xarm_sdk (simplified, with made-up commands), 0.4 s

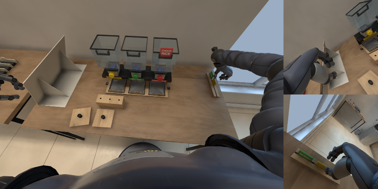R 520 -631 830, -2 -6 -100, -24 -97 6, 22, tips 15 28 124, 23 66 125, 6 65 125, -10 40 66, -21 39 59. L 400 410 1083, 25 -4 -97, -95 17 -26, 18, tips 15 -30 124, 23 -63 125, 6 -64 125, -10 -40 66, -21 -39 60. Base. Camera 118 -11 1406, 52 -8 -85, -16 -99 0
right.set_servo_cartesian([519.9, -631.3, 830.1, 176.5, 0.2, -13.9])
right.set_gripper_position(197)
right.move_thumb(15.1, 28.2, 124.1)
right.move_index(23.3, 65.5, 124.9)
right.move_middle(6.2, 65.4, 125.2)
right.move_ring(-9.7, 40.2, 66.1)
right.move_little(-21.5, 39.3, 59.2)
left.set_servo_cartesian([399.8, 410.2, 1082.5, -165.0, 0.1, -100.0])
left.set_gripper_position(161)
left.move_thumb(15.1, -30.2, 124.2)
left.move_index(23.2, -63.1, 124.8)
left.move_middle(5.7, -63.8, 124.8)
left.move_ring(-9.6, -40.2, 65.9)
left.move_little(-21.5, -38.8, 59.8)
base.move(0.0, 0.0, 0.0)

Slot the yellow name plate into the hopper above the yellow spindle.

right.set_servo_cartesian([519.4, -633.1, 829.0, 176.4, 0.2, -13.9])
right.move_thumb(15.2, 28.0, 124.2)
right.move_index(23.3, 65.6, 124.8)
right.move_middle(6.2, 65.4, 125.1)
right.move_ring(-9.7, 40.2, 66.3)
right.move_little(-21.3, 39.3, 59.3)
left.set_servo_cartesian([399.6, 410.7, 1082.1, -165.1, 0.1, -100.0])
left.move_thumb(15.0, -30.3, 124.2)
left.move_index(23.1, -63.1, 124.8)
left.move_middle(5.9, -64.6, 124.7)
left.move_ring(-9.7, -40.2, 65.5)
left.move_little(-21.0, -39.0, 59.1)
